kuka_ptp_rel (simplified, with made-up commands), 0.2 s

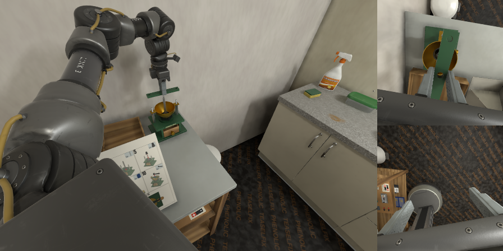R joints 129 42 -126 101 -77 26 143, 516 -366 1165, 0 0 -100, 0 -100 0, 110. L joints 112 52 -128 57 -81 22 68, 543 606 1079, 0 0 -100, -41 -91 0, 24. Torso joints 819. Base. Head 42 44. Camera 111 56 1519, 53 48 -70, 67 -74 0

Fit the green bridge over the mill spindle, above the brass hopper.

R: PTP_REL {A1 0.01, A2 -0.02, A3 0.02, A4 0.06, A5 0.00, A6 -0.01, A7 0.07}
L: PTP_REL {A1 -1.58, A2 0.27, A3 1.06, A4 -0.48, A5 0.51, A6 -0.62, A7 4.17}
L: GRIP(0.5)
